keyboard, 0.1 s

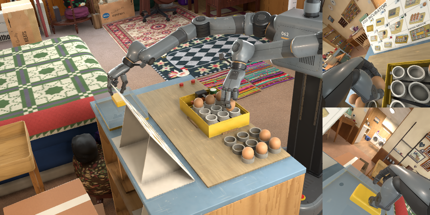R -285 802 1527, -16 98 -7, -90 -18 -39, 22, tips 16 20 123, 26 72 125, 6 44 75, -13 40 67. L 215 776 1306, 1 100 0, 48 0 88, 36, tips 17 -20 124, 26 -71 125, 6 -73 125, -13 -41 57. Base. Camera 1704, -4 51 86, 100 9 0

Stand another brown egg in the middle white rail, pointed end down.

L> a11 w22 i1 x15
